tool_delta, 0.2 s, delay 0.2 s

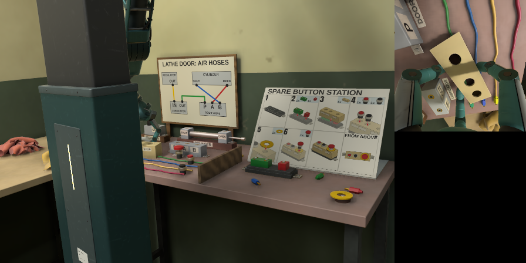R -222 327 1347, 0 100 0, -98 0 -18, 65, tips 0 -39 151, 38 22 152, -34 20 152. Base. Camera 366, -1 21 98, 100 6 0

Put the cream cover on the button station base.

R511486463500500500486t500502500i487493497m509498498
